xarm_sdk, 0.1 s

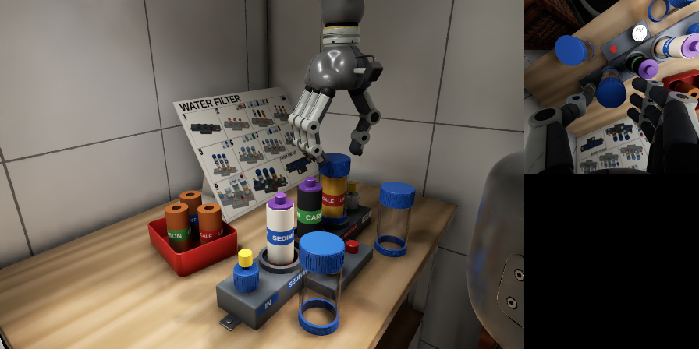R 565 0 917, 0 0 -100, 1 100 0, 64, tips 0 -45 176, 30 42 178, 0 42 178, -30 42 178. Camera 41 310 1081, 90 -28 -34, -31 -95 -3
arm.set_servo_cartesian([565.2, 0.4, 917.1, 179.9, -0.2, 179.6])
arm.set_gripper_position(358)
arm.move_thumb(0.0, -45.1, 175.6)
arm.move_index(30.3, 42.3, 178.0)
arm.move_middle(0.0, 42.4, 178.2)
arm.move_ring(-30.3, 42.0, 177.9)

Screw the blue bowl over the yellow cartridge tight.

arm.set_servo_cartesian([565.3, 0.5, 915.0, 179.9, -0.2, 206.1])
arm.set_gripper_position(354)
arm.move_thumb(0.0, -45.0, 175.4)
arm.move_index(30.3, 42.2, 178.0)
arm.move_middle(0.0, 42.0, 178.1)
arm.move_ring(-30.3, 42.6, 178.2)
